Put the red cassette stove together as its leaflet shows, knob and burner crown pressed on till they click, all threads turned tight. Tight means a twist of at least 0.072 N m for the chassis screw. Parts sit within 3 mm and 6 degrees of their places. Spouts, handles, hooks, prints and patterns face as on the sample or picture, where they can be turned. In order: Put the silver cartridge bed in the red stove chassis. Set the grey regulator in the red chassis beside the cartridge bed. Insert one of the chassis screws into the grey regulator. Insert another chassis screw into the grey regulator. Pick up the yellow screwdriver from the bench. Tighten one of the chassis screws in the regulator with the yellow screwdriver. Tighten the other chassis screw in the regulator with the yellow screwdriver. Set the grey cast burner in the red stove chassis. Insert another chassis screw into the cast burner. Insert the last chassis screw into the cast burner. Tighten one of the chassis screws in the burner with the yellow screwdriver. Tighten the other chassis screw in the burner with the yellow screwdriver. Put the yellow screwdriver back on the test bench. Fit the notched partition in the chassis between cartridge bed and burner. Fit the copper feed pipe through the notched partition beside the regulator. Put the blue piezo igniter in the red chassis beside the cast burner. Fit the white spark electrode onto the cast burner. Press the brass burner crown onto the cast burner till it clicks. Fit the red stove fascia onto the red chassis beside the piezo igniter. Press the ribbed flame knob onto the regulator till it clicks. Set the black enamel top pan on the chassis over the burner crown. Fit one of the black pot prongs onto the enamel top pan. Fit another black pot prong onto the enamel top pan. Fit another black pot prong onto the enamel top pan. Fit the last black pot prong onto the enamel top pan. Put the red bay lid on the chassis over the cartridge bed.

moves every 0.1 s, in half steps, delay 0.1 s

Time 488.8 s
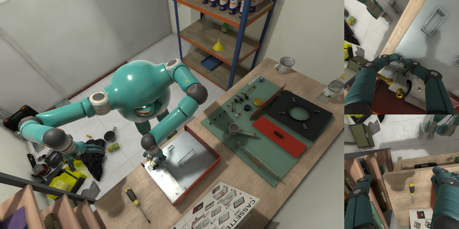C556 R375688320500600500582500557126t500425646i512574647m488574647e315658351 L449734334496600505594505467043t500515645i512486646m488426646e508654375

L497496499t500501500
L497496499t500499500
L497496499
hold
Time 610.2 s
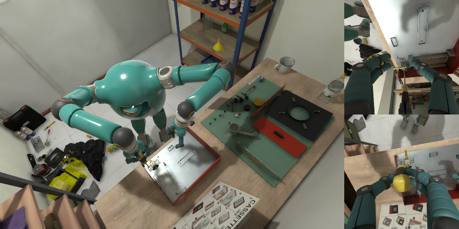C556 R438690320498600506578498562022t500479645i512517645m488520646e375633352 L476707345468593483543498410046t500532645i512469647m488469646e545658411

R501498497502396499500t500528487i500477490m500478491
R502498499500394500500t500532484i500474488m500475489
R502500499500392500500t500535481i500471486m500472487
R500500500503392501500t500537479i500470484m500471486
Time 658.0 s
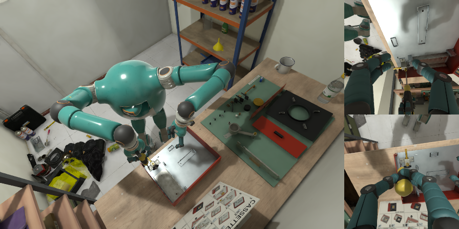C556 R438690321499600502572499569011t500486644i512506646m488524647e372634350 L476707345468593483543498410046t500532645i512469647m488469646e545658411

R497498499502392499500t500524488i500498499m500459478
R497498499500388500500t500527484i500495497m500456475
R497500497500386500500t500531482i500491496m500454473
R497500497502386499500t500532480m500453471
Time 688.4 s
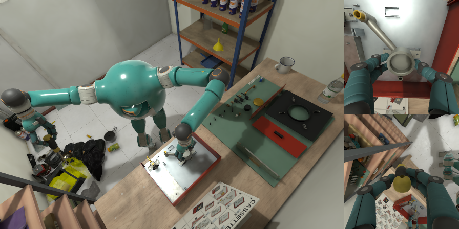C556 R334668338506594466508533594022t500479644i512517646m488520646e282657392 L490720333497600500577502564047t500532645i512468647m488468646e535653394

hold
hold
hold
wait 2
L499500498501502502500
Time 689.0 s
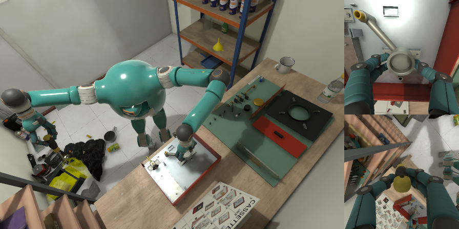C556 R334668338506594466508533594022t500479644i512517646m488520646e282657392 L490721334497600500577502564047t500532645i512468647m488468646e535653394

L499502498501502504500
L500508500
L501510502
L501510502
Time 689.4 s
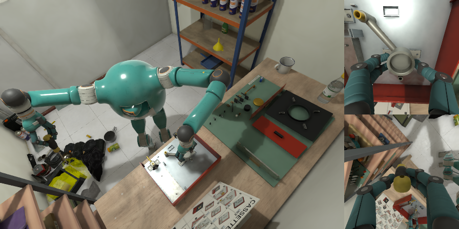C556 R334668338506594466508533594022t500479644i512517646m488520646e282657392 L490722333496600500578503563047t500532645i512468647m488468646e536654394

Ri500468482m500467483 L500510500
hold
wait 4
L500502500t500481495i500516496m500516496
Lt500499500i500501500m500501500
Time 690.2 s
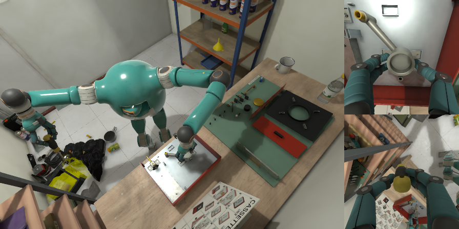C556 R334668338506594466508533594022t500479644i512517646m488520646e282657392 L490724333496600500578503563050t500534645i512466647m488467647e536655393

Lt500501500i500499500m500499500
Lt500502500i500498500m500498500
Lt500503500i500497500m500497500
Lt500507500i500492500m500492500
Lt500509500i500492500m500492500
Lt500506501i500495500m500494500
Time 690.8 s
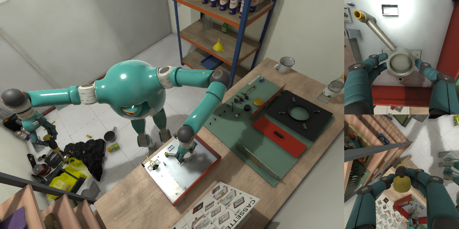C556 R334668338506594466508533594022t500479644i512517646m488520646e282657392 L490724333496600501578503563060t500539645i512461647m488462647e536655393

Lm500498500
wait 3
L500494500
L500482500
L500466500
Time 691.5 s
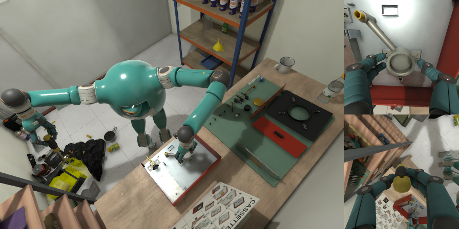C556 R334668338506594466508533594022t500479644i512517646m488520646e282657392 L490723333495600500578503563068t500543646i512458647m488458647e536654394

L500450500
L500454500
L500476500
hold
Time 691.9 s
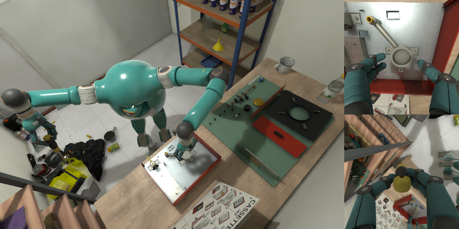C556 R334668338506594466508533594022t500479644i512517646m488520646e282656392 L490714333496600500578503563068t500543646i512458647m488458647e535652395

hold
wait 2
Lt500481500i500519500m500483500
Lt500476500i500517501m500488501
Lt500476499i500517500m500489501
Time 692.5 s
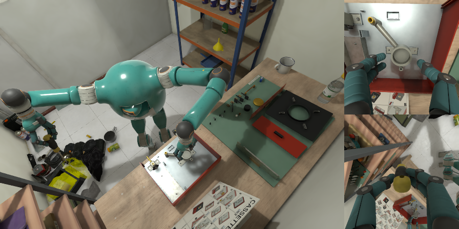C556 R334668338506594466508533594022t500479644i512517646m488520646e282657392 L490714333496600500578503563058t500534646i512466647m488450647e535652395

Lt500487499i500515499m500492501
Lm500492501
Lm500492500
Lm500492500
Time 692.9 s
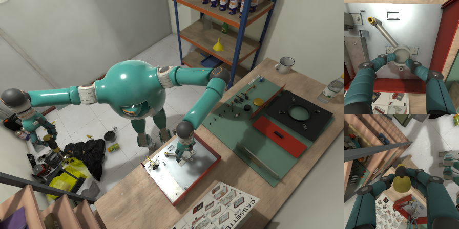C556 R334668338506594466508533594022t500479644i512517646m488520646e282657392 L490714333496600500578503563038t500516645i512483647m488439648e535652395

Lm500491499
Lm500491498
hold
hold
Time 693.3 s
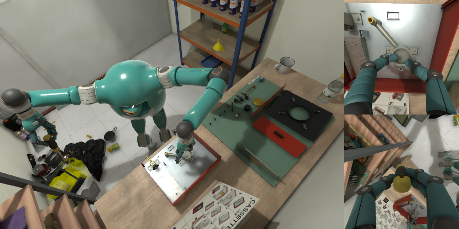C556 R334668338506594466508533594022t500479644i512517646m488520646e282657392 L490714333496600500578503563042t500516645i512485646m488429647e535652395

L507498508m500498500
L515494520
L529490539500498500500
L544486557499496498500
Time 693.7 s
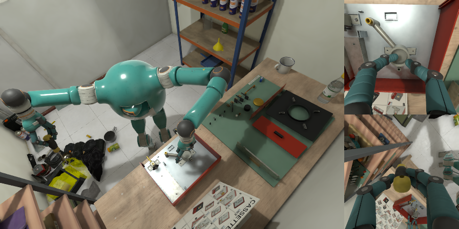C556 R334668338506594466508533594022t500479644i512517646m488520646e282657392 L492713336496600500578503563044t500516645i512485646m488426646e538652400

L552488569499496498500
L556490576500494500500
L560496579500494500500
L560502579502496499500
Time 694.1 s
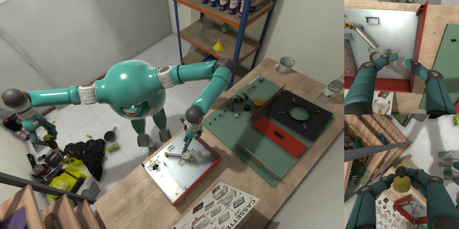C556 R334668338506594466508533594022t500479644i512517646m488520646e282657392 L504711352496600499575503566044t500516645i512485646m488426647e546655419

Rt500535481m500467482 L560508579501496497500
L560512579501494497500
L560518579
L560524579500496500500e499540599
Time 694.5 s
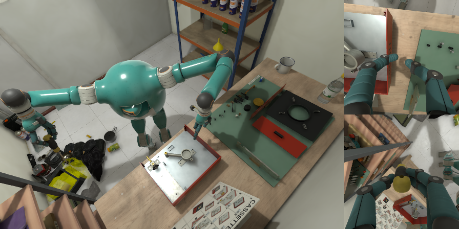C556 R334668338506594466508533594022t500479644i512517646m488520646e282657392 L517713370497600499572502569044t500516645i512485646m488426647e549661441

L557530578500494500500e492544599
L556536576501494497500e486544593
L552542569501496497500
L541544556
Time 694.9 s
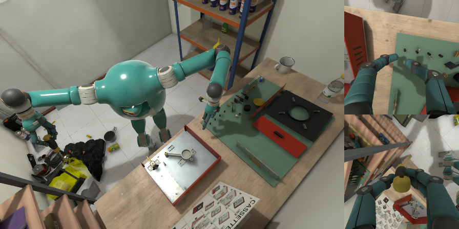C556 R334668338506594466508533594022t500479644i512517646m488520646e282657392 L530720387498600499570502572044t500516645i512485646m488426647e546671462

L527538538502498499500
L514528518
L506514506
hold
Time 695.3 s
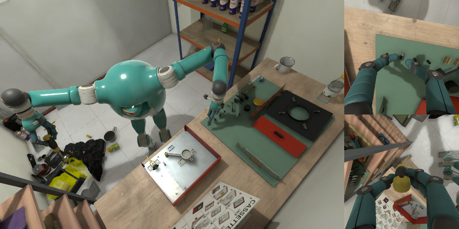C556 R334668338506594466508533594022t500479644i512517646m488520646e282657392 L535727394498600500569501572044t500516645i512485646m488426647e543672468

L500500500
hold
hold
L499508498
L501518497
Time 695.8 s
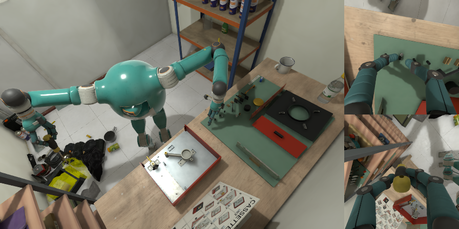C556 R334668338506594466508533594022t500479644i512517646m488520646e282657392 L535728394498600500569501572044t500516645i512485646m488426647e543672468

L502528499498500501500
L502532499
L500528500e501506502
L500522500
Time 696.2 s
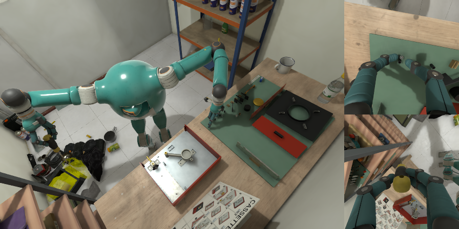C556 R334668338506594466508533594022t500479644i512517646m488520646e282657392 L536735393498600499569502572044t500516645i512485646m488426647e543672468

L500514500
L500510500
hold
hold
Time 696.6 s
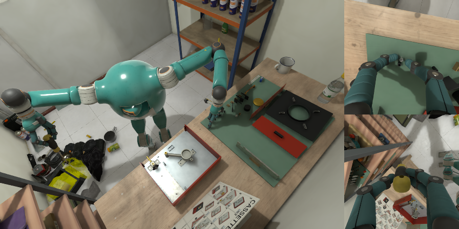C556 R334668338506594466508533594022t500479644i512517646m488520646e282657392 L536736393499600499569502572043t500516645i512485646m488426647e544672468

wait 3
L500502500
L500498500
L498496501
L498494501
L498494501
